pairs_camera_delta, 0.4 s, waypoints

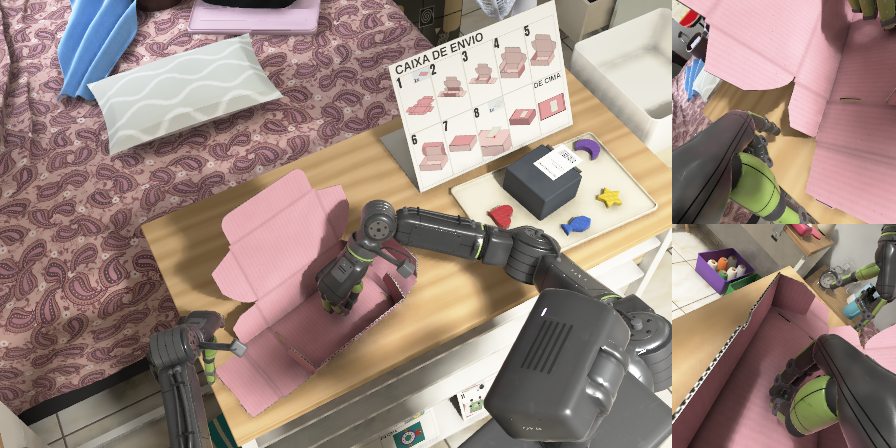R 14 173 1515, 4 59 80, -78 52 -35, 0, tips 16 35 121, 22 44 123, 6 42 121, -10 43 56, -22 42 51. L -231 243 1443, 7 62 78, -7 78 -62, 73, tips 15 13 123, 16 -106 123, 6 -44 74, -10 -40 66, -22 -39 59. Base. Camera 1347, -5 -58 -81

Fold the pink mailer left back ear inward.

R: position x=+1 y=+11 z=+12 rotation rx=-0.4 ry=+0.0 rz=-0.1 thumb thumb_x=+1 thumb_y=+11 thumb_z=-3 index index_x=-1 index_y=-3 index_z=-2 middle middle_x=+0 middle_y=-1 middle_z=+0 ring ring_x=-1 ring_y=+0 ring_z=-1 little little_x=+1 little_y=+0 little_z=+0 | L: position x=+45 y=+7 z=-1 rotation rx=+0.3 ry=-0.3 rz=+0.2 grip=+1 thumb thumb_x=+0 thumb_y=+0 thumb_z=+0 index index_x=+0 index_y=+1 index_z=+0 middle middle_x=+0 middle_y=+0 middle_z=+0 ring ring_x=+0 ring_y=+0 ring_z=+0 little little_x=+0 little_y=+0 little_z=+0 | base forward=+0 left=+0 turn_left=+0.0
